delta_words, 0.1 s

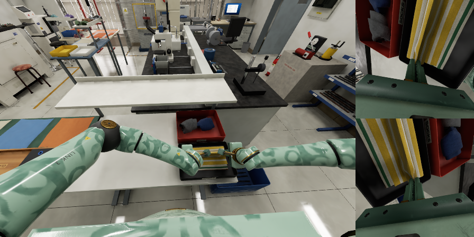R 264 600 294, -5 85 53, -3 -53 85, 3. L 44 599 282, 0 85 53, 5 53 -84, 3. Base. Head -3 48. Camera 686, 0 74 67, 100 0 0

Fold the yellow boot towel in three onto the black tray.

R right 1 down 7 near 5 tipaway 1 tipleft 1 open 3 L down 6 near 5 tipaway 1 open 3 B500500500 E499500
